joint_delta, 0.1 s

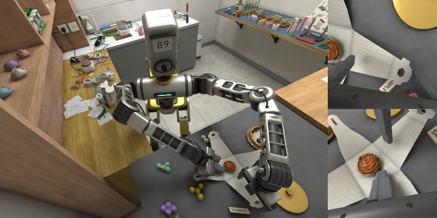R joints 116 -12 -129 77 -18 12 -36, 457 236 17, 18 73 -66, 97 -23 0, 0. L joints 115 38 -122 64 -66 84 126, 556 316 47, 1 0 -100, 96 30 1, 110. Torso joints 227. Base. Camera 690 32 721, -66 -5 -75, 2 100 -9

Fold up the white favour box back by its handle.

R498497497498500505501500 L526509504521503522512499
